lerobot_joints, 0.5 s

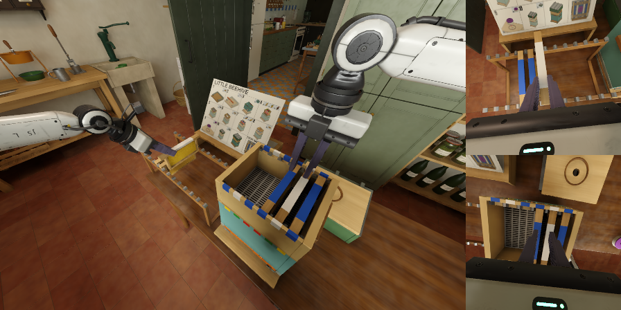R joints 108 43 -91 110 106 -96 -72, 408 -171 354, 0 1 -100, -64 -77 0, 26. L joints 100 57 -114 94 -81 40 -6, 597 243 240, 45 -37 -82, -64 -77 0, 19. Torso joints 377. Base. Camera 152 -1 650, 72 0 -69, 0 -100 0
{"right_j1.pos": 107.9, "right_j2.pos": 43.3, "right_j3.pos": -90.8, "right_j4.pos": 110.1, "right_j5.pos": 106.4, "right_j6.pos": -95.9, "right_j7.pos": -72.4, "right_grip.pos": 20, "left_j1.pos": 100.4, "left_j2.pos": 56.5, "left_j3.pos": -113.6, "left_j4.pos": 93.7, "left_j5.pos": -81.4, "left_j6.pos": 39.8, "left_j7.pos": -6.3, "left_grip.pos": 15, "t1.pos": 376.7, "forward.pos": 0.0, "left.pos": 0.0, "turn_left.pos": 0.0}

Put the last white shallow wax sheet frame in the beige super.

{"right_j1.pos": 108.0, "right_j2.pos": 22.7, "right_j3.pos": -89.0, "right_j4.pos": 87.6, "right_j5.pos": 106.7, "right_j6.pos": -98.3, "right_j7.pos": -73.7, "right_grip.pos": 27, "left_j1.pos": 110.4, "left_j2.pos": 57.7, "left_j3.pos": -111.1, "left_j4.pos": 107.4, "left_j5.pos": -86.6, "left_j6.pos": 48.5, "left_j7.pos": 10.0, "left_grip.pos": 0, "t1.pos": 376.2, "forward.pos": 0.0, "left.pos": 0.0, "turn_left.pos": 0.0}
